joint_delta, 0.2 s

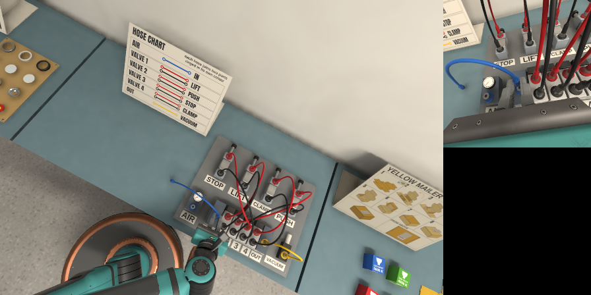R joints 35 -29 132 49 55 105, 463 -110 111, 72 25 -65, 33 -94 0, 14. Base. Camera 369 -26 961, 33 9 -94, 68 -72 17

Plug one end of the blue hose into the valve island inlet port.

R502499509512494486487 B500500500
